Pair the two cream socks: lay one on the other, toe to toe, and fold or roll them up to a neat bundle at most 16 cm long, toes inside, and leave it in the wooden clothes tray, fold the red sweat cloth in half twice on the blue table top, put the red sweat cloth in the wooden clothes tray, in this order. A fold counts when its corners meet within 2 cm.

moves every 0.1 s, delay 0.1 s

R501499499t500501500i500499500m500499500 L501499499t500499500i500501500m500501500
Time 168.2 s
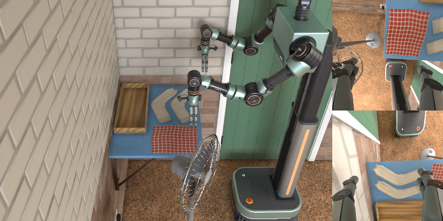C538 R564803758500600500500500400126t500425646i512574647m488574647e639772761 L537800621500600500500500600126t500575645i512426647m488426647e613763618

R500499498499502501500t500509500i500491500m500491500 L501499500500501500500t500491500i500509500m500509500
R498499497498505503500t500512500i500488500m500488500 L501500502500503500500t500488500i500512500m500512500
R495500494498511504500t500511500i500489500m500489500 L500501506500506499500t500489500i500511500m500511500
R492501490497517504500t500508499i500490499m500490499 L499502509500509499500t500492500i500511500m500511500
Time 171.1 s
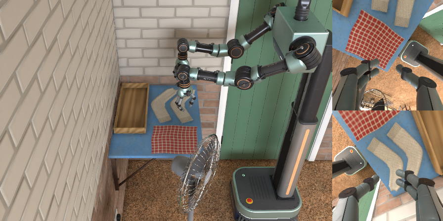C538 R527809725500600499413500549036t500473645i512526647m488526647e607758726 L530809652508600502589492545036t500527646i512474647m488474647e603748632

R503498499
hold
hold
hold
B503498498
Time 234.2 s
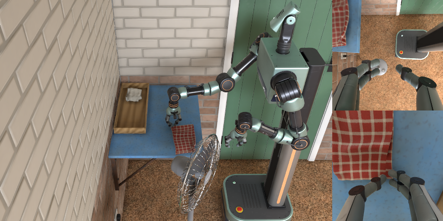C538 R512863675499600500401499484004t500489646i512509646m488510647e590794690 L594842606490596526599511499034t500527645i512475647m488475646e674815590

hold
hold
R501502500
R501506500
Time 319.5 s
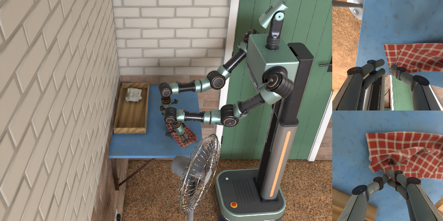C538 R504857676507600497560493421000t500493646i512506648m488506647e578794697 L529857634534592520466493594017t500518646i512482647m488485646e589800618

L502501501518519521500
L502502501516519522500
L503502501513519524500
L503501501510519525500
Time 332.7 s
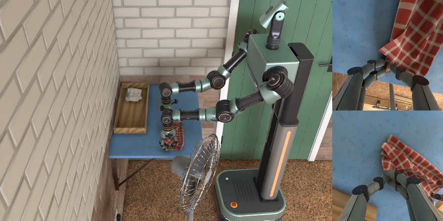C538 R504857676507600497560493421000t500493646i512506648m488506647e578794697 L504868628502600497598499521009t500514645i512486646m488489646e580791618

Lt500496500i500504500m500504500
Lt500496500i500504500m500504500
Lt500496500i500504500m500504500
Lt500500501i500504500m500505500
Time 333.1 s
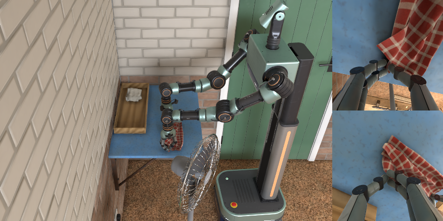C538 R504857676507600497560493421000t500493646i512506648m488506647e578794697 L504868628502600497598498521001t500510645i512490646m488493647e580791618

Lt500501500i500504500m500506500
Li500505500m500506499
Li500505500m500503499
Li500505500
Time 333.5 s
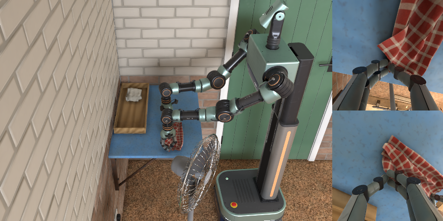C538 R504857676507600497560493421000t500493646i512506648m488506647e578794697 L504868628502600496598498521000t500511646i512494647m488495648e580791618

Lt500498499i500501499m500503499
Lt500493498i500504498m500506498
Lt500489495i500507496m500509496
Lt500488495i500509496m500510495
hold
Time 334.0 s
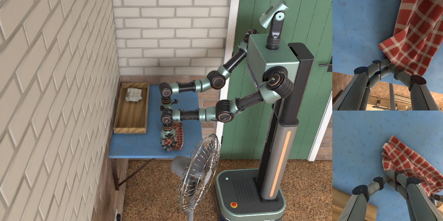C538 R504857676507600497560493421000t500493646i512506648m488506647e578794697 L504868628502600497598498521000t500510645i512496646m488497647e580791618

hold
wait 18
L503499500
L503495500
L502488501m500509496
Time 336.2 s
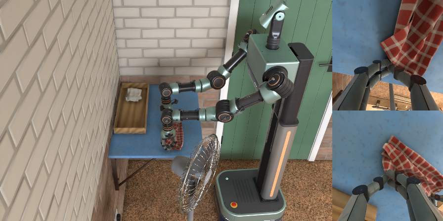C538 R504857676507600497560493421000t500493646i512506648m488506647e578794697 L505868628503600497598498521000t500510645i512496646m488497647e580791618

L502482502501500499500
L502479502
L501480502501500499500
L502485501
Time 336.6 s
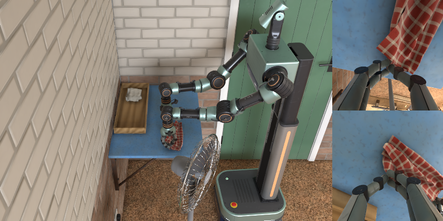C538 R504857676507600497560493421000t500494646i512506648m488506647e578794697 L505862628504600497598497521000t500510645i512496646m488497647e581793619

L501490501
hold
hold
L502499499
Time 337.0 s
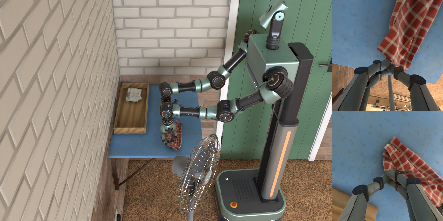C538 R504857676507600497560493421000t500494646i512506648m488506647e578794697 L505857629504600498598496521000t500510645i512496646m488497647e581792620

hold
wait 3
L502498500
hold
hold
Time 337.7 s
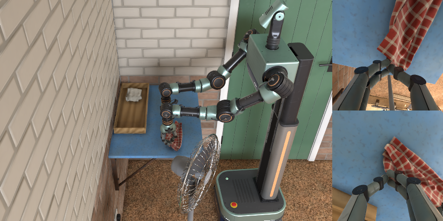C538 R504857676507600497560493421000t500494646i512506648m488506647e578794697 L505857628504600498598496521000t500510645i512496646m488497647e582793620

hold
hold
R504496501497502500500 L504495500503500499500
R508491502495504499500 L507491501505501499500
R514485504493506498500 L512485501508502499500
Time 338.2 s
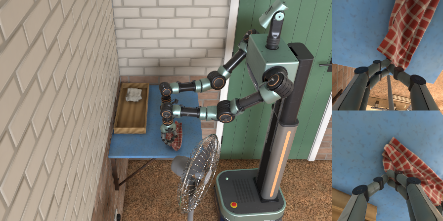C538 R505856676507600494559491420000t500494646i512506648m488506647e578795698 L506856629505600501598495521000t500510645i512496646m488497647e582793620

R518479504491508499500 L516479502511503500500
R522475505489510499500 L520475501513503501500
R524473506488511499500 L522473502514503502500
R525473506487512500500 L523473502515503504500
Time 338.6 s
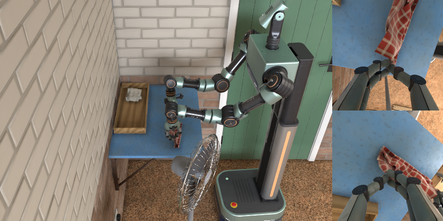C538 R512847678507598479548479415000t500494646i512506648m488506647e585802701 L512847630504599517599493516000t500510645i512496646m488497647e588799618

R527475506487512502500 L525474503516504506500
R529478505488512503500 L528478503514503508500
R532479505489512504500 L530480502513503510500
R532480504491512505500 L531481503512502511500
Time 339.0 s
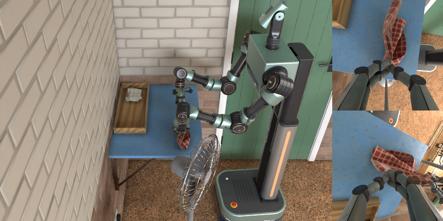C538 R523837680497592461533464413000t500494646i512506648m488506647e598811706 L523837631495593537599501510000t500510645i512496646m488497647e599808614

R531481504492512504500 L531481503510502511500
R528479504492510504500 L528479503508502510500
R524475504492509504500 L525475502507502510500
R520471503491507503500 L520471502506501510500
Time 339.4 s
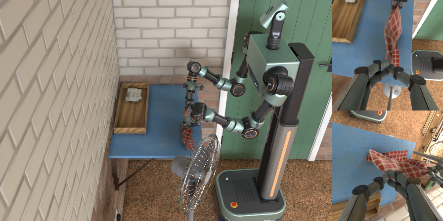C538 R536828681483586452522456413000t500494646i512506648m488506647e613817710 L535828633482585550598516508000t500510645i512496646m488497647e614815612

R516468502491506502500 L517468502505500510500
R514466502491505502500 L514466502504499510500
R513466502492504501500 L513466502504500509500
R512467502492503501500 L513467501505500508500
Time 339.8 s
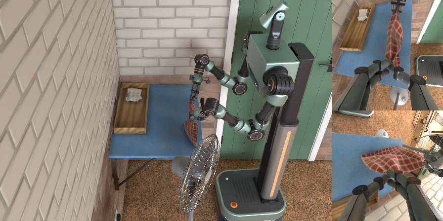C538 R542814682476579444516446417000t500494646i512506648m488506647e617819717 L541814633469577555595531510000t500510645i512496646m488497647e621818610

R510471502493502500500 L511472501504500507500
R508479501495502500500 L508479501503500505500
R505487501 L505486501502500503500
R503494500 L503493500
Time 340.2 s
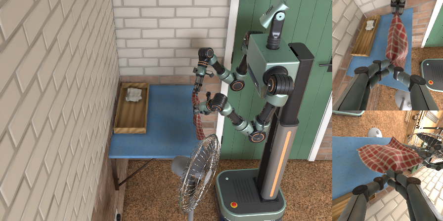C538 R546804683473574438513439422000t500494646i512506648m488506647e615818727 L545804634462572559592538512000t500510645i512496646m488497647e623818607

hold
hold
hold
hold
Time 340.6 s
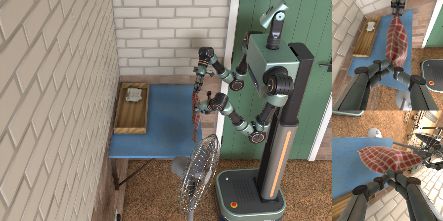C538 R546803683473574438513439422000t500494646i512506648m488506647e615818728 L545803634462571559591539512000t500510645i512496646m488497647e622818606

hold
hold
hold
hold
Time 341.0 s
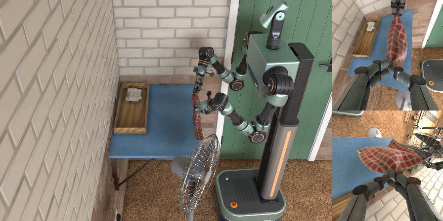C538 R546803683473574438513439422000t500494646i512506648m488506647e615818728 L545803634462571559591539512000t500510645i512496646m488497647e622818606

hold
hold
hold
hold
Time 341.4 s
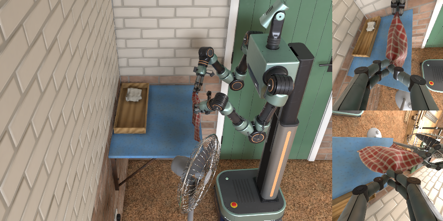C538 R546803683473574438513439422000t500494646i512506648m488506647e615818728 L545803634462571559591539512000t500510645i512496646m488497647e622818606

hold
hold
hold
R505499500499500499500 L505499500
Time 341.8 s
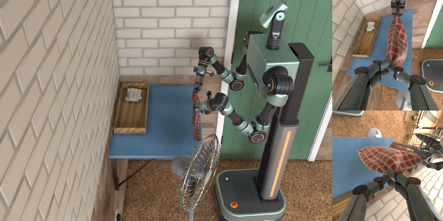C538 R546803683473574438513439422000t500494646i512506648m488506647e615818728 L545803634462571559591539512000t500510645i512496646m488497647e622818606

R510499500498499498500 L510500499
R518500500498498496500 L519501499501501499500
R525502500498498494500 L525502498501502497500
R528504500497497493500 L528503498501502497500
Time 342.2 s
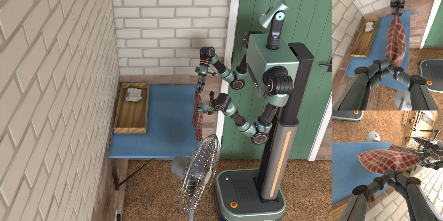C538 R551803683477573436512437424000t500494646i512506648m488506647e616818731 L551803634463571560592538512000t500510645i512496646m488497647e626819604

R527506500497497494500 L527506498500501497500
R522511501499498496500 L523512499499501498500
R517516501500499497500 L517517500498501498500
R510520499502499498500 L510520500497500498500
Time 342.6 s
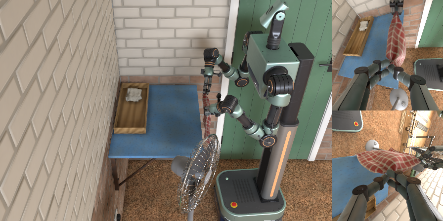C538 R561807683485573434509434425000t500494646i512506648m488506647e625818738 L561807633467573560593534510000t500510645i512496646m488497647e636820599

R504522499503500500500 L503522500497500497500
R493521499504501502500 L493521500498501497500
R483519500505501503500 L483519499499501497500
R476518500507502503500 L475518500500501497500
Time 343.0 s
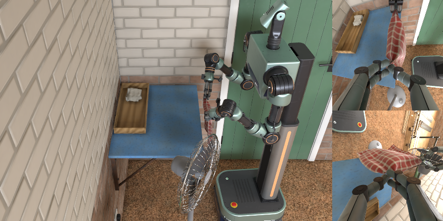C538 R561816683484576437509437423000t500494646i512506648m488506647e632820732 L560816633470576558595531508000t500510645i512496646m488497647e641820605

R472518500507502504500 L471518500500501497500
R471517499507502503500 L470517500499501497500
R469516500508501501500 L469517500498501496500
R469516500509501498500 L468516501496501494500
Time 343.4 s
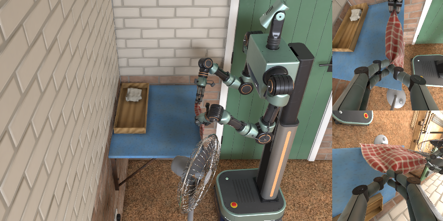C538 R548824683480581445510446417000t500494646i512506648m488506647e628820720 L547825633476578558596526506000t500510645i512496646m488497647e632820606

R467517500509500496500 L466517501493501492500
R465517500509499494500 L465517501491502490500
R465517501509499492500 L465517501490502489500
R466517500510499492500 L465517502489502489500
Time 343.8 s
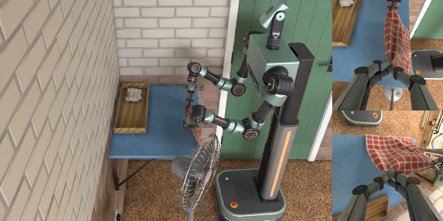C538 R533832683487589456507456410000t500494646i512506648m488506647e614818712 L533833633488586550599513502000t500510645i512496646m488497647e615816610

R466517500510499493500 L466517502488502489500
R468517500510500494500 L468516501487502491500
R468518500510500495500 L468517501487501494500
R469519499510500497500 L470518502488500499500
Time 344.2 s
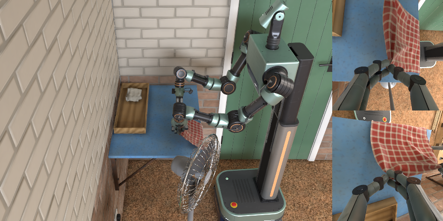C538 R519841683498595469504469405000t500494646i512506648m488506647e597811708 L518841634503594534600497498000t500510645i512496646m488497647e596806614

R471519499510500500500 L472519502489500504500
R473519499510500501500 L474520501490499507500
R474519499510500501500 L475520501490499508500
R474519500510500501500 L474520501491499508500
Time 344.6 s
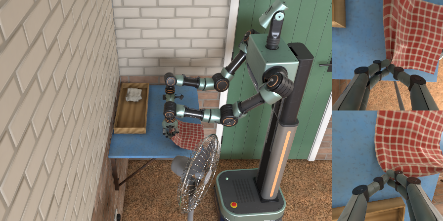C538 R506850683500599483504483401000t500494646i512506648m488506647e586804704 L505850634499598519600501498000t500510645i512496646m488497647e586798617

R473519500509501502500 L473519501492499509500
R475518500507501504500 L476519501494499510500
R478517500504500507500 L479517501495499512500
R481515500500500510500 L482515500498499514500
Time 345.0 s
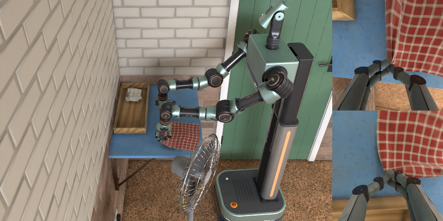C538 R494858684497600495504495400000t500494646i512505648m488506647e575794703 L494859634487599508599513498000t500510645i512496646m488497647e581792619

R483513501496500511500 L483514500500499515500
R485512501495501511500 L485513500501499514500
R486512502496501511500 L486512500502499514500
R489509501497500509500 L489509499502500511500
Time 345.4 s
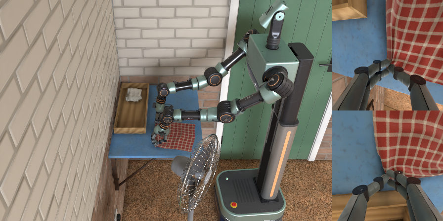C538 R486864684482598491504491400000t500494646i512505648m488506647e574793704 L485865635467594508594533500000t500510645i512496646m488497647e582793619

R494505500498500506500 L494505499501500507500
L498501500
R501500500
hold
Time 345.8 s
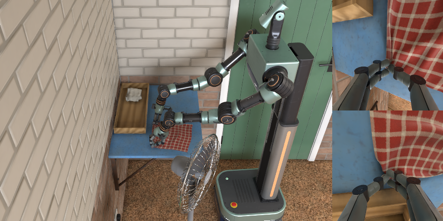C538 R483867684475596488505489401000t500494646i512505648m488506647e575794705 L482867634459591509591541500000t500509645i512496646m488497647e584795619

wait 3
Rt500508495i500494496m500495497 Lt500494497i500503498m500505497
Rt500494498i500507498m500507499 Lt500505499i500491500m500492500
Rt500482500i500518499m500517500 Lt500515500i500481500m500481500
Rt500479501i500521500m500520501 Lt500518501i500479501m500480500
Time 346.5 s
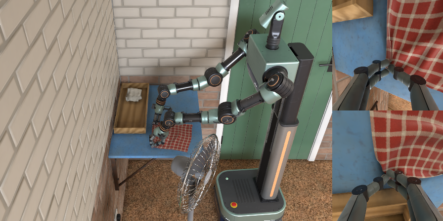C538 R483867684475596488505489401000t500493645i512506646m488507646e575794705 L482867634459591509591541500000t500510645i512495646m488496646e584795619

Lt500518501m500482500
Lt500516502m500491500
Ri500503500m500503500 L503501500500500500500t500514502i500497500
Lt500513502
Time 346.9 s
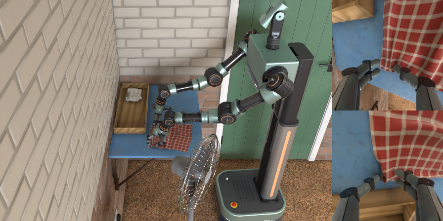C538 R483867684475596488505489401035t500473646i512525647m488525647e575794705 L482866634459591509591542500030t500523643i512475647m488475646e583795619

R500498500 Lt500512502
Lt500511503
R501497500 L503502500t500511503
hold
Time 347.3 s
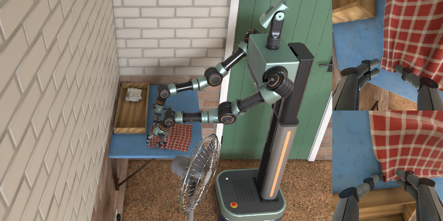C538 R483867684475596488505489401037t500472646i512526647m488526647e574794705 L482866634458590509591542500035t500526644i512474647m488475646e584795619

L504502500t500510503
R501498500 L504502500
R502495500 L504501499
R502493500 L504498499501500499500
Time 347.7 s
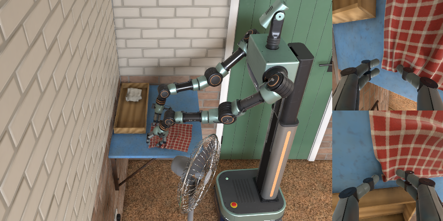C538 R483866684475596488505489401037t500472646i512526647m488526647e574794705 L482865634458590509591542500037t500529645i512474647m488475646e584795619

R505487500501500498500 L507491499501500496500t500507502
R509480501502500495500 L510482497500501492500t500505501
R514476502505500490500 L513476496497501487500t500497500
R518475503507500485500 L517474494493500483500t500493499
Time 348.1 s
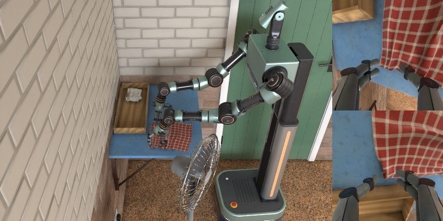C538 R485861684478597490504490401037t500472646i512526647m488526647e576795705 L484862634464593510593536500044t500536647i512474647m488475646e584795619

R516478503507500485500 L517478495492499483500t500492498
R513486503505500488500 L513485496494499487500
R508493502503500493500 L508492497496500493500
hold
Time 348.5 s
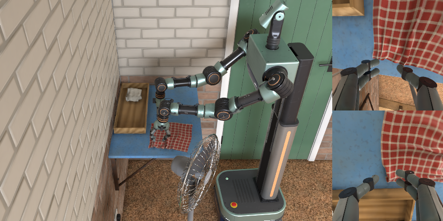C538 R491853685497600498503499400037t500472646i512526647m488526647e571789703 L491853632485599501599515499037t500528646i512474647m488474646e578789620

hold
hold
R502498500
hold
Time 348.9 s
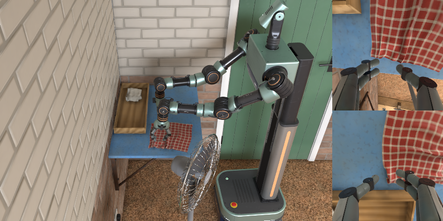C538 R492853686500600500503500400037t500472646i512526647m488526647e570788702 L491853631487599499599512498036t500528645i512474647m488474646e578788620

Rt500501500i500499500m500499500 Lt500499500i500501500
R503500500500503500500 L502499500t500497499i500503499m500502499
R505500499500507500500 L503499500501500499500t500499500i500501500m500501500
R507501499499514500500 L505501501502501499500
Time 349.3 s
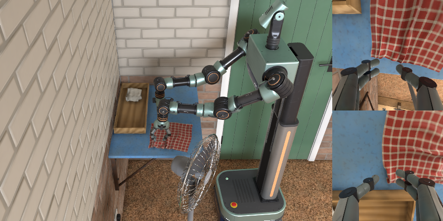C538 R492853686500600499502499400036t500473646i512526647m488526647e570788702 L491853631487599499599513498035t500527645i512475647m488475646e578788620

R509501499498521500500 L506501501502501499500
R511502499497526500500 L508502501502502498500
R512502499497529500500 L508502501502502498500
R512503499497530499500 L509503501503502498500
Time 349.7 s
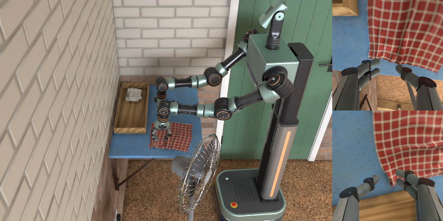C538 R495854685499600497474497404035t500473646i512525646m488526647e574793702 L493854632490599502599510497034t500526645i512475647m488475646e578789620

R512503498497530499500 L509503501503502498500
R512503498497529499500 L508503501502502498500
R512503498496530499500 L508503502502502498500
R512503499496530498500 L508503502503502498500
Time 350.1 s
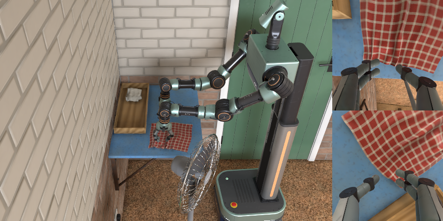C538 R500855684498600493435494425035t500473646i512525646m488526647e579798703 L496855633493600506600507494034t500526645i512475647m488475646e580791619

R512503500497529498500 L508502502503502499500
R512503499497529498500 L508502501503501499500
R512502498496529497500 L508502501503501498500
R512502498496529497500 L508503501503502498500
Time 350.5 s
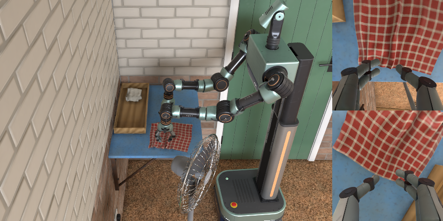C538 R504857684497599489409493460035t500473646i512525646m488526647e585803703 L499857634495599510600506492034t500526645i512475647m488475646e581793619

R511503499497527497500 L507503502502502498500
R509502499497521497500 L506502502502502499500
R506501499498515498500 L504500501
R503500500499508499500
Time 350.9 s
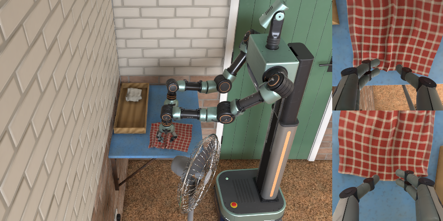C538 R508858683496599485400496498035t500473646i512525646m488526647e590806703 L501858634498599514599503489034t500526645i512475647m488475646e582794618

hold
hold
R501504500 L502503500
R502509500 L502508500501500500500
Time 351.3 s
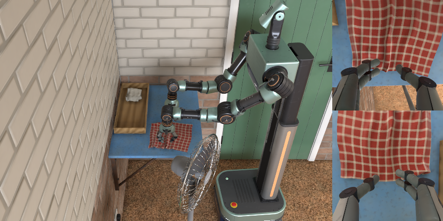C538 R509859683496599484400497505035t500473646i512525646m488526647e590806703 L502859634498599514599503489034t500526645i512475647m488475646e582794618

R502514500 L502514499
R502517501500500501500 L501517499502500501500
R501515501 L501515499
R501510500 L501510499
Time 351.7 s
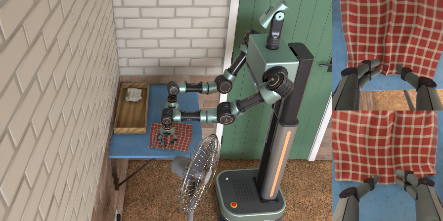C538 R509865683496599484400497505035t500473646i512525646m488526647e591807704 L502864634498599516599504489034t500526645i512475647m488475646e582794617

R500505500 L501505500500500500500
R501503500 L502502501
L502501500
Rt500501500
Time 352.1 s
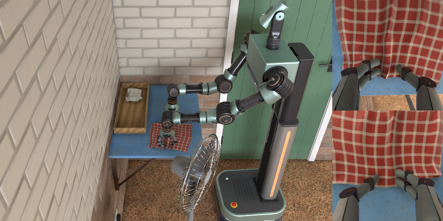C538 R509867683495599484400496505035t500473646i512525646m488525647e591807704 L502868634498599516599504489034t500526645i512475647m488475646e581793616

hold
Lm500499501
Rt500505500i500496500m500495500 Lt500497501i500505500m500504501
Rt500506500i500495500 Lt500496500m500505500
Rm500495500 L501502500t500495500i500506500m500505500
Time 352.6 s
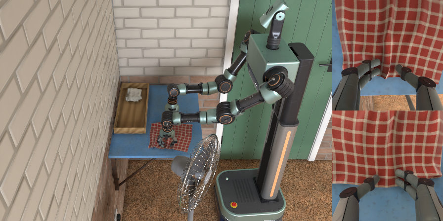C538 R509867683495599484400496505032t500475646i512524647m488524647e591807704 L502867634498599516599504489032t500525646i512477647m488476647e581793616

Rt500506500i500495500m500495500 Lt500494500i500506500m500506500
Rt500506500i500495500m500495500 Li500505500m500505500
R501502500500501501500t500506500i500495500m500495500 L503502500500500500500t500495500i500506500m500505500
Rt500506500i500495500m500495500 Lt500495500i500506500m500506500
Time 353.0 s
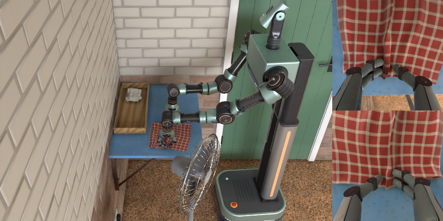C538 R509867683495599484400496505020t500481646i512518647m488518647e591807704 L502867634497599516599504489020t500519646i512483647m488481647e580792616

Rt500506500i500495500m500495500 Lt500495500i500506500m500505500
Rt500506500i500495500m500495500 L502502501500500500500t500495500i500506500m500505500
Rt500506500i500495500m500495500 Lt500495500i500506500m500505500
Rt500506500i500495500m500496500 Lt500495500i500506500m500505500
